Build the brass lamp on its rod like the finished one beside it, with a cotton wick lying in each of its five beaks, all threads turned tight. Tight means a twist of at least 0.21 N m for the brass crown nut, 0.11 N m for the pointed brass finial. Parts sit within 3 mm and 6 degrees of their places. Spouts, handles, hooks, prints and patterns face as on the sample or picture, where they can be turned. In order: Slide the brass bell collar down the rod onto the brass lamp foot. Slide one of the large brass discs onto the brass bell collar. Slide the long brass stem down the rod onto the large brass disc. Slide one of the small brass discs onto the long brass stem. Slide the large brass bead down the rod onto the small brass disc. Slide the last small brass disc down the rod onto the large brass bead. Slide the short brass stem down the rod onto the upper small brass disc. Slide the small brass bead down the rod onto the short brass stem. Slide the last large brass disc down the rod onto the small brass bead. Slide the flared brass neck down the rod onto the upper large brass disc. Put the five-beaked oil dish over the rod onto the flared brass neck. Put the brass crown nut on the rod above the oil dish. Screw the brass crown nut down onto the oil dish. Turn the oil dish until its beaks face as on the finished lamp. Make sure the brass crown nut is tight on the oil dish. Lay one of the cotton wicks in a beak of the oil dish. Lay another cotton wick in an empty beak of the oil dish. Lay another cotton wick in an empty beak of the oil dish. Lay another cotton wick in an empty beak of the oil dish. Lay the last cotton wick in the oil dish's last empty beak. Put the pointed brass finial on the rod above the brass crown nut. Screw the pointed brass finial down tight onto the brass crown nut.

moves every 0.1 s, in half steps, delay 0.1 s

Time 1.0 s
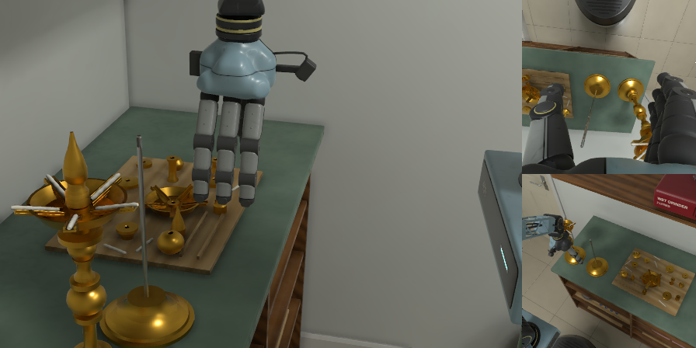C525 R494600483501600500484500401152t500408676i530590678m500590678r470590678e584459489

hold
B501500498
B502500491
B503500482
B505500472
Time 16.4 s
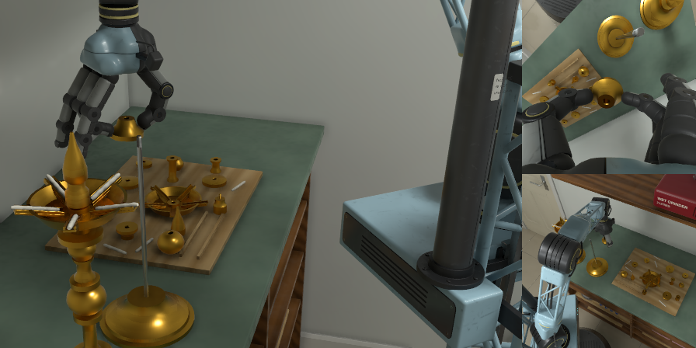C525 R446603524500600500423500436045t500462660i530595676m500530660r470595676e553489531

R486448477500498500500
R490460481500498500500
R493474490
R497484494
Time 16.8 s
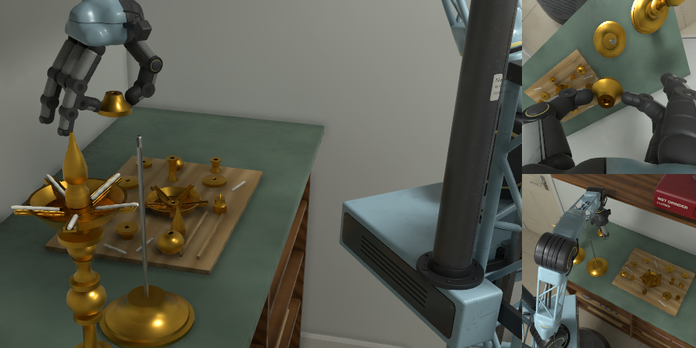C525 R444593519500600500424500435045t500462660i530595676m500530660r470595676e554488530

R497492497
R499494499
hold
hold
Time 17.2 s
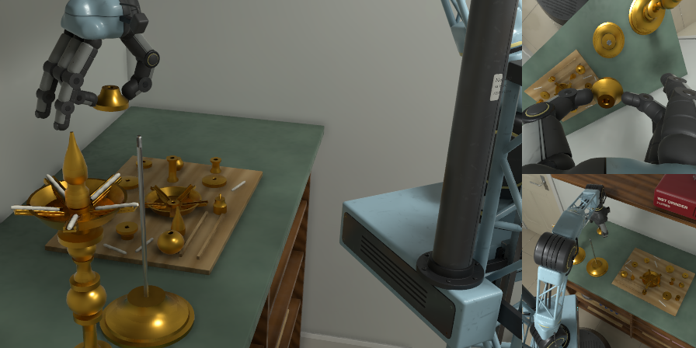C525 R443592518500600500424500435045t500462660i530595676m500530660r470595676e553488529

hold
R509498492
R516500482
R526502472
R529502466
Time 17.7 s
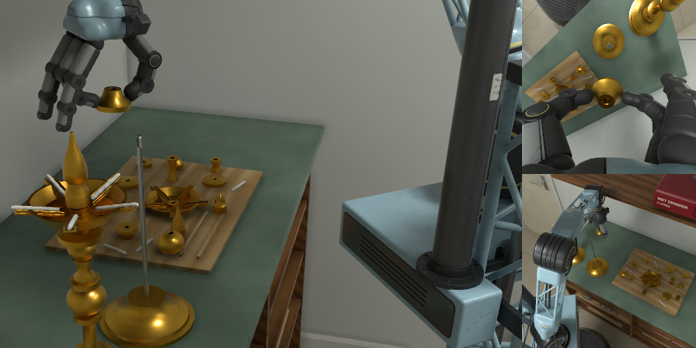C525 R445592516500600500424500435045t500462660i530595676m500530660r470595676e556487528

R530502465
R530502465
R532504467500498500500
R532504467
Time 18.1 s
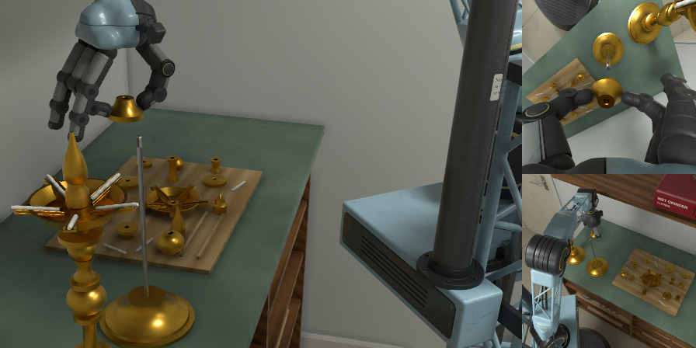C525 R452593509500600500424500435045t500462660i530595676m500530660r470595676e560485524

R523506475
R514508483
R507514493
R503516497
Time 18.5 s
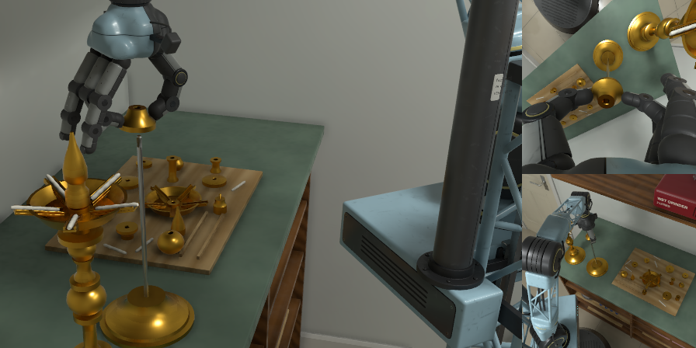C525 R456596504500600500425500434045t500462660i530595676m500530660r470595676e562484522

R501516499
R500516500
R501516501
R501518501501500501500
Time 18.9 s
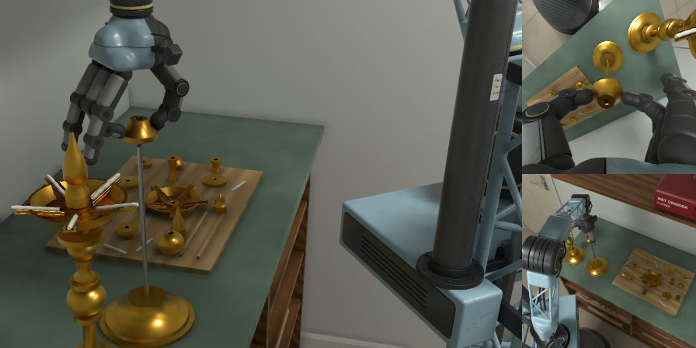C525 R456599504500600500425500434045t500462660i530595676m500530660r470595676e561484523

R501522499508500506500
R501524499513500510500
R503524497515500513500
R504524499514500514500
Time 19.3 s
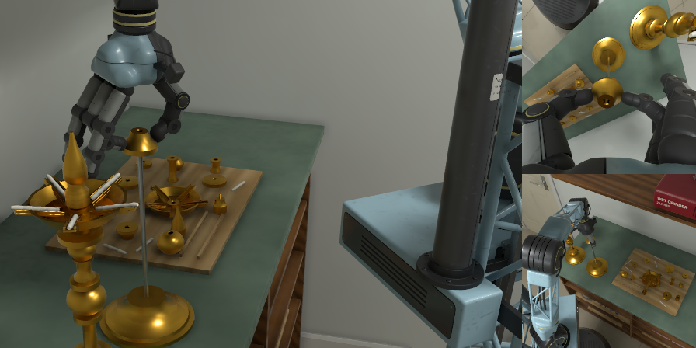C525 R456605504495600506425500434045t500462660i530595676m500530660r470595676e561484520

R504528499514500514500
R504528499515500513500
R503528497515500513500
R503528497517500514500
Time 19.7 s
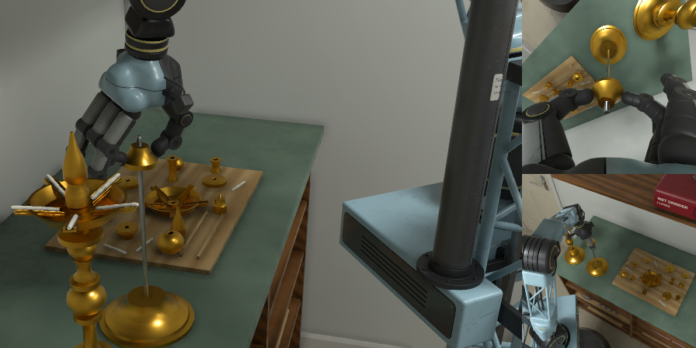C525 R456611504485597517425500434045t500463660i530595676m500531661r470595676e562483517

R504528499517500514500
R503528500517500514500
R503528500515500513500
R503528500515500513500
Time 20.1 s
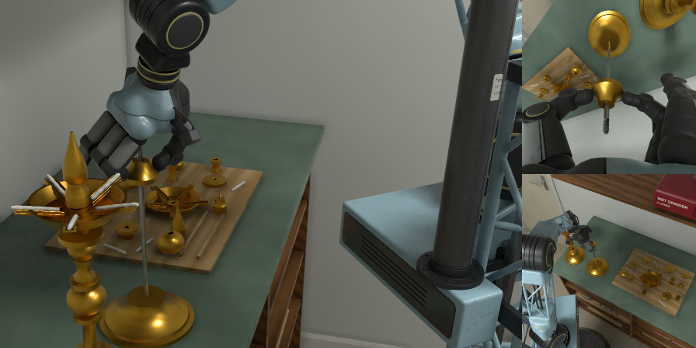C525 R456617504476593528424500434045t500463660i530595676m500531661r470595676e560484513

R501530499513500513500
R501532499511500511500
R503544500507500507500
R503558500504500504500
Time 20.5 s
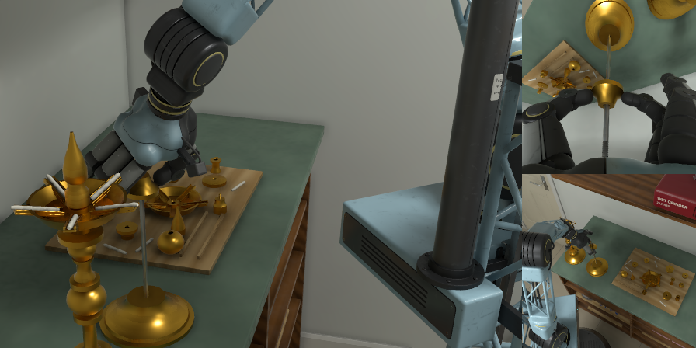C525 R456624504468588536424500435045t500462660i530595676m500530661r470595676e556485510

R501568501
R501572501
R500572500
R501572501e438532502
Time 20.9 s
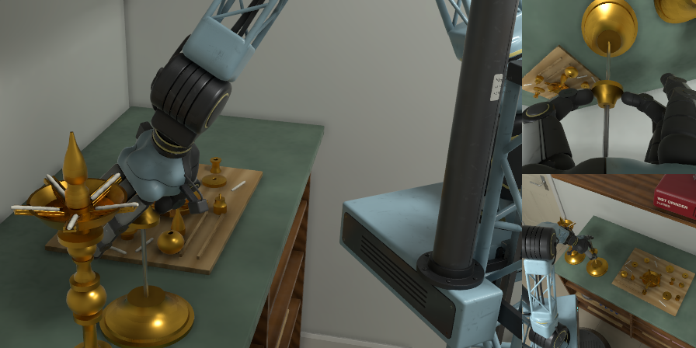C525 R456639504467587538424500435045t500463660i530595676m500531661r470595676e544490509

R503572500e439534501
R501572501
R500572500
R501572501
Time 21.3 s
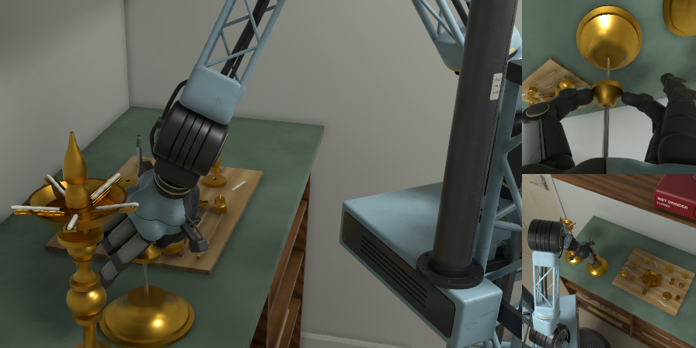C525 R456654504467587538424500435045t500462660i530595676m500530661r470595676e531498509

R501566501
R503556500
R501540499
R501524501
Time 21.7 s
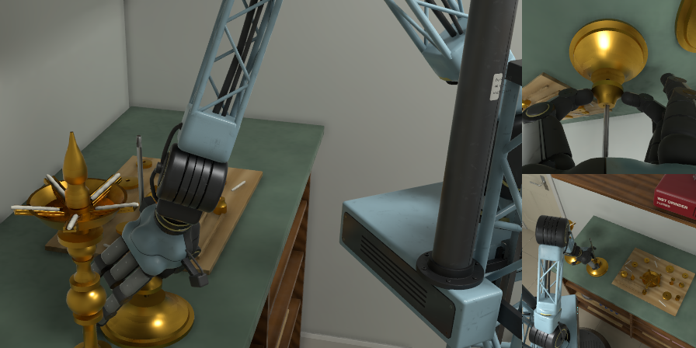C525 R456667504467587538424500435045t500463660i530595676m500530661r470595676e523504507

R501512501
R503508500
hold
hold
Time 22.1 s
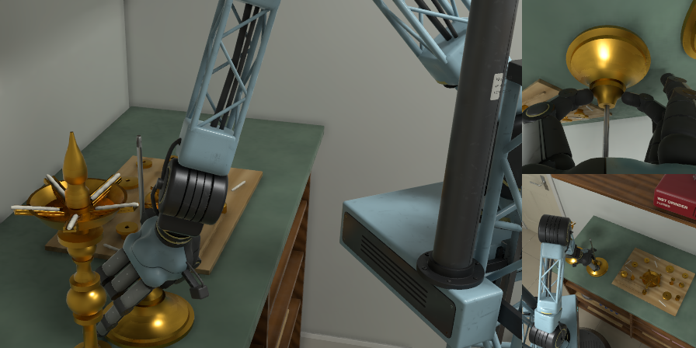C525 R456671504467587538424500435045t500463660i530595676m500531661r470595676e519506507

R500504500500500500500t500512495m500480490
Rt500504499m500493498
Rt500500501m500500501
Rt500499501m500501500
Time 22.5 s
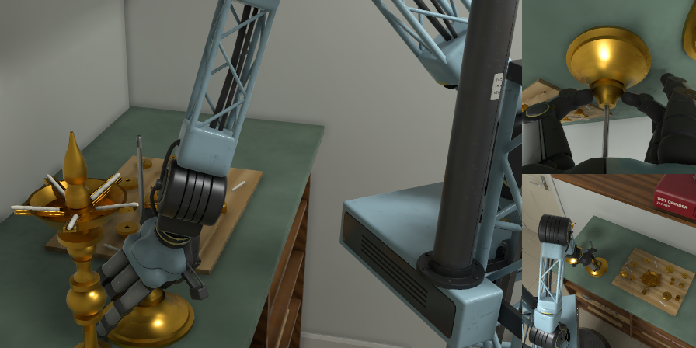C525 R456671504468587538424501435045t500462660i530595676m500531661r470595676e519507506

Rt500499502
Rt500498503m500502500
Rt500495507m500504500
Rt500492509i500510495m500508506r500510495
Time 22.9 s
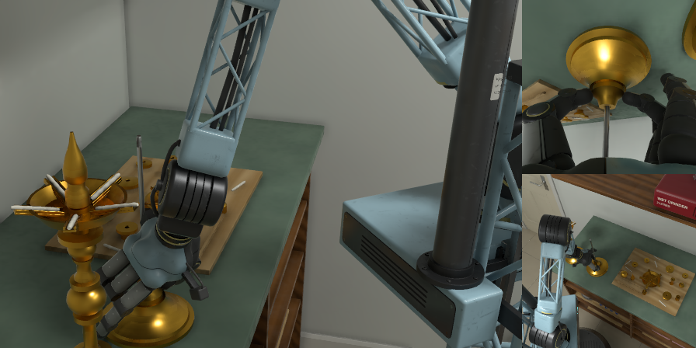C525 R456671504468587538424500435048t500461662i530595676m500533661r470595676e519507506

Rt500491508i500517491r500517491
Rt500494504i500517490m500504505r500519489
R500508503t500493503i500516489r500515490
Rt500497499i500513490r500511492
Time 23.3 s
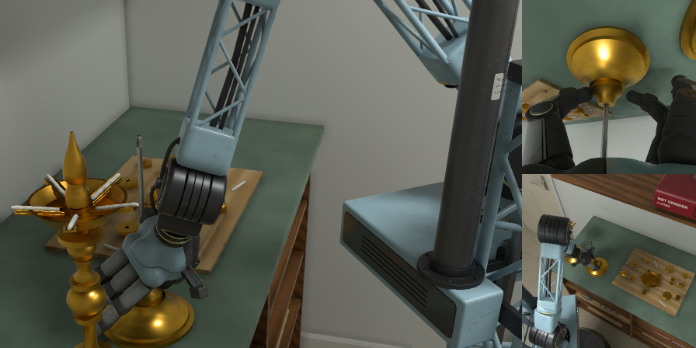C525 R456670503468587538424501435055t500461665i530613666m500540667r470614666e520506506

Rt500496498i500511491r500509492
Rr500507494
Rr500505496
R501502501
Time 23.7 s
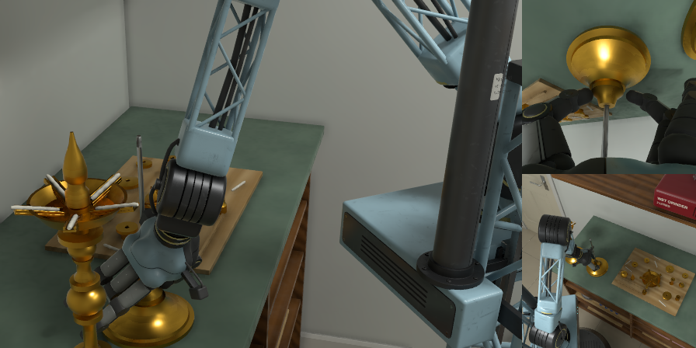C525 R456671504468587538424501435057t500459663i530624658m500539667r470622659e519507506

R501498499t500499503
R507496493494500497500
R513496487489500491500t500501502
R523490481482500484500t500501500
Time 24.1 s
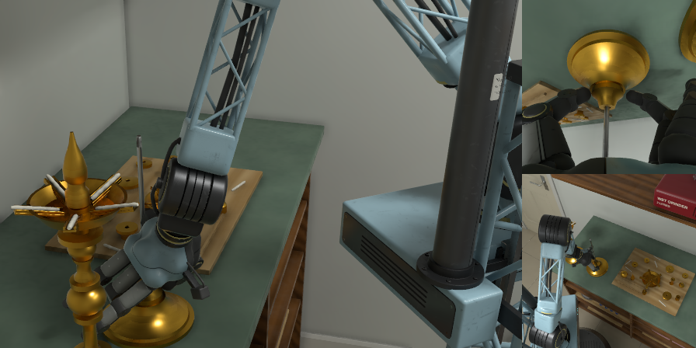C525 R457671503469588536424500435059t500458666i530624657m500539667r470625657e520506507

R533486474475500480500t500501499
R541482474472500477500
R551480484472502477500e537478556
R568478504475504480500e550470538
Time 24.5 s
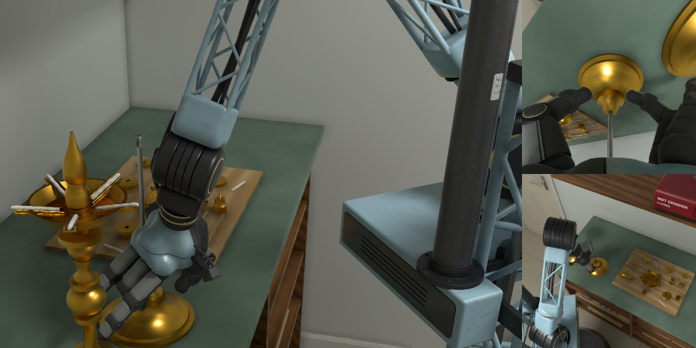C525 R467668497485597518424500435057t500459665i530624657m500539667r470625657e527501518

R585474521478504483500e565462529
R593476541483506486500e569462536
R594478557486508488500e570464532
R585480571489508491500e570466524
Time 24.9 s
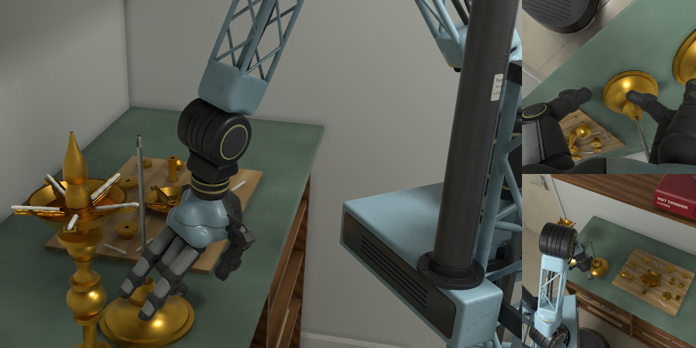C525 R483663503494600507422500437057t500459665i530624657m500539667r470625657e537495522

R574480582492508491500e566470519
R551484598493508493500e549482522
R524488608494508494500e532492525
R498494610496508496500e512502536
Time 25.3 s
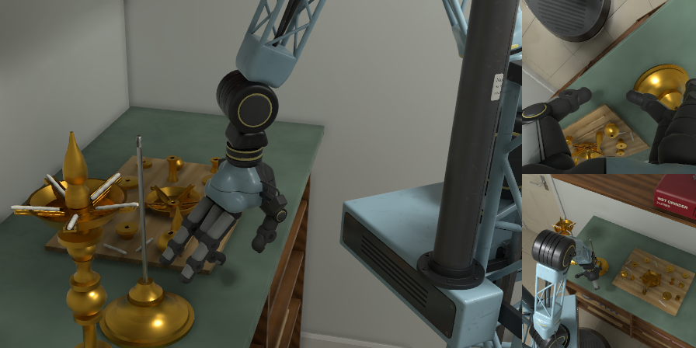C525 R496659524498600501418499442057t500459665i530624657m500539667r470625657e552488528

R479496610499508496500
R467498610500508497500
R464500607501508499500
R463500606503508500500
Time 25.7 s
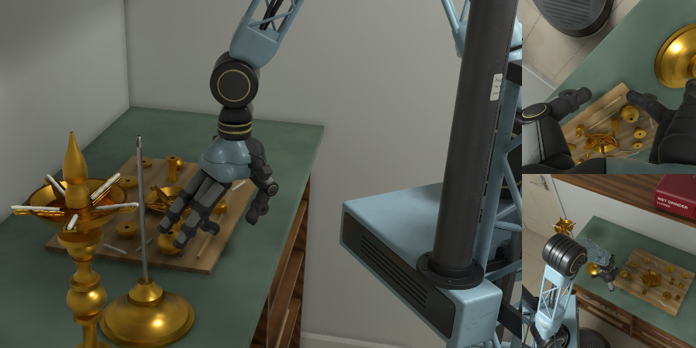C525 R491659544500600499416500446057t500459665i530624657m500539667r470625657e552491537

R460500605503506500500
R456502604501506501500
R450504601501506501500
R446506597501508501500
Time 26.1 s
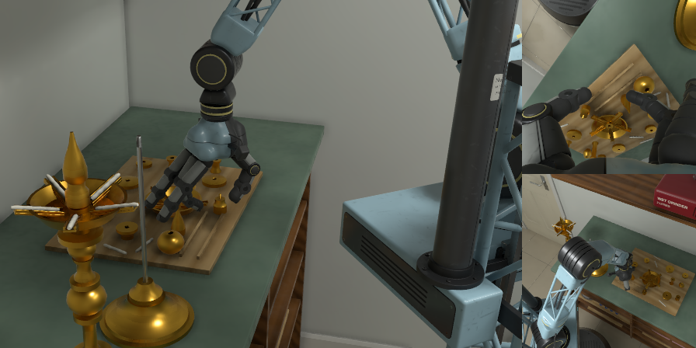C525 R480659569500600499413500451057t500459665i530624657m500539667r470625657e548498551

R439510592501508501500
R435512588501506501500
R431512587501506501500
R428512584501506501500
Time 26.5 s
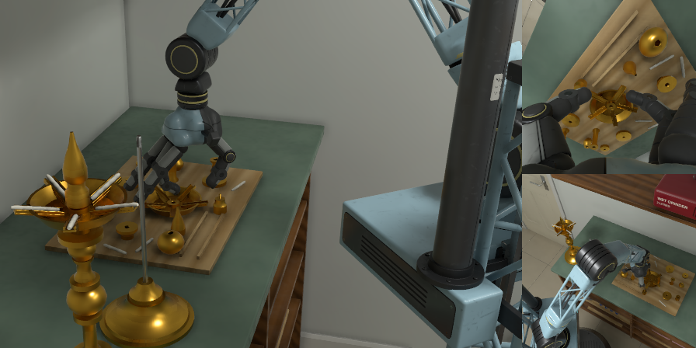C525 R466661588500600499410500455057t500459665i530624657m500539667r470625657e540507562

R427514582501506501500
R425514581501506501500
R424514580501506501500
R422514578501508501500
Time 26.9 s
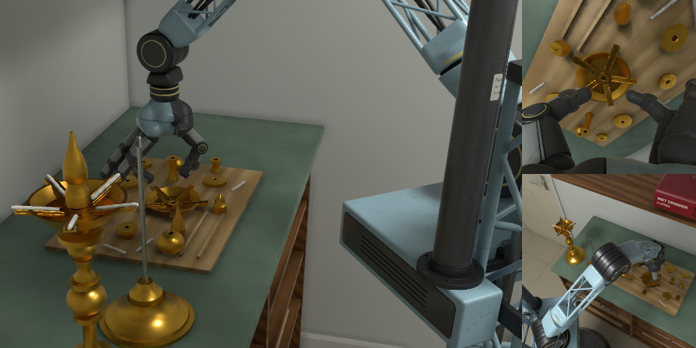C525 R450664605500600499409500460057t500459665i530624657m500539667r470625657e531520571

R422512578501508501500
R427510574501506501500
R434510567501504501500
R445508553501504501500
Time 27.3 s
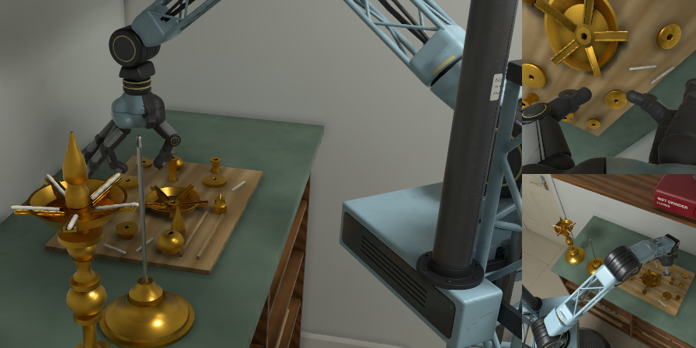C525 R435667621501600499407500464057t500459665i530624657m500539667r470625657e522536578

R457506542501504501500
R471504528
R483502517
R493500507
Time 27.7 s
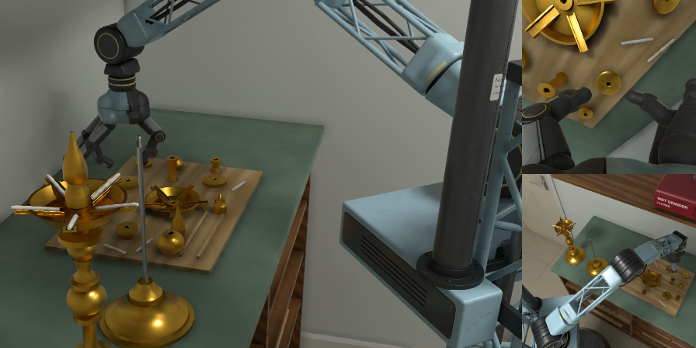C525 R428668627500600499406500466057t500459665i530624657m500539667r470625657e518544580

R497498503
hold
hold
R500500500
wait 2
R500508500t500501498m500499498
R501516499t500502500i500499501m500496499r500499501
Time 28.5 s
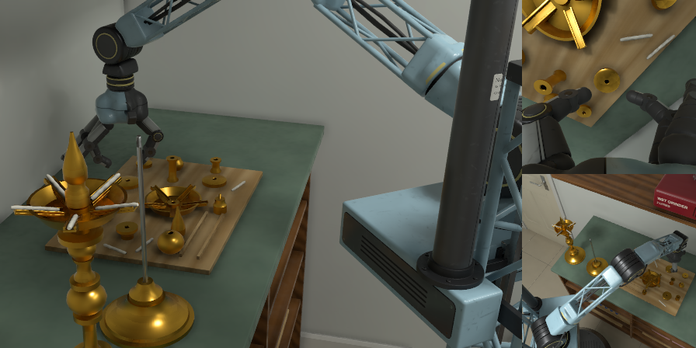C525 R427668628500600499406500466057t500459665i530624657m500539667r470625657e517545580

R503530497503502500500t500501499i500501500m500499499r500499500
R503540497r500499500
R501542499500500500500t500500499r500501499
R501538501
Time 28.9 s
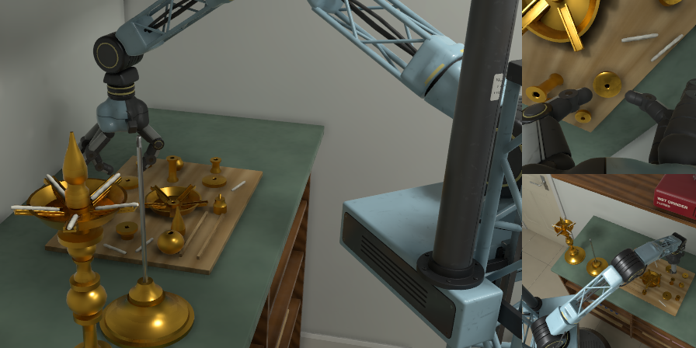C525 R428675627500600501406500466054t500460663i530624657m500538666r470623658e516548581

R501524501
R501514499i500502498
R500508500
R500508500
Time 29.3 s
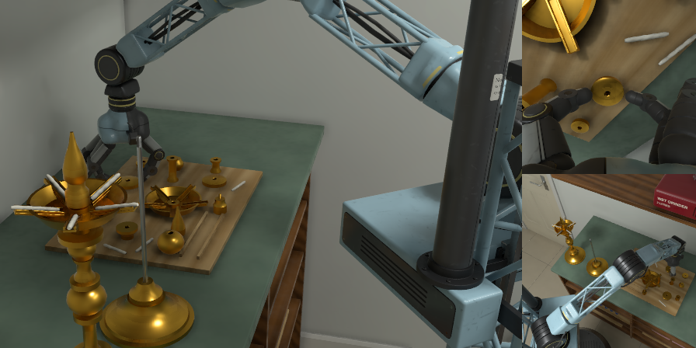C525 R428680627500600500406500466054t500460663i530623659m500538666r470625656e515550582

hold
hold
hold
Ri500502498
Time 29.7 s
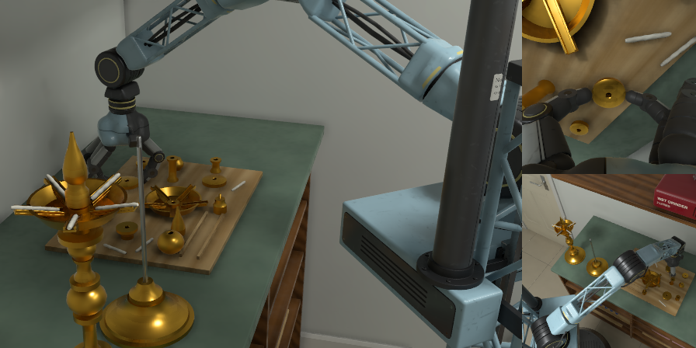C525 R428681627500600500406500466055t500460663i530622659m500538666r470625656e515550582

Rm500496494
Rm500495494
Rm500500501
Rt500503499i500502498m500499503r500498502
Rt500505499i500499501m500498503r500493506
Rt500504499i500497503m500496500r500493506
Rt500503499i500496503m500495498r500492506
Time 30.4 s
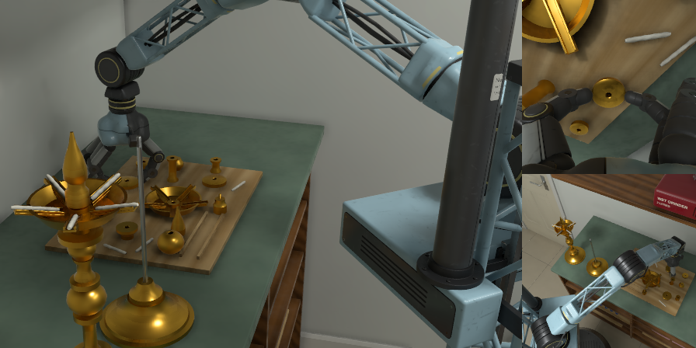C525 R428681627500600500406500466051t500461662i530621660m500536664r470623658e515550582

Ri500496503r500492506
Ri500497502r500493505
R500500500i500495503r500493505
hold
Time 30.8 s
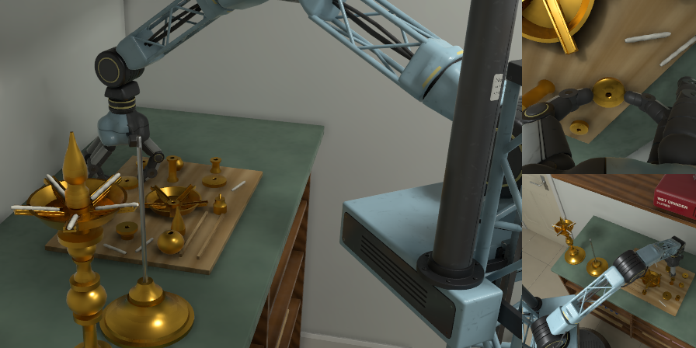C525 R428680627500600500406500466050t500462662i530616664m500535664r470614666e515550582

R500498500t500503499i500494504r500496502
hold
R500496500i500496503m500497499
Rt500502499
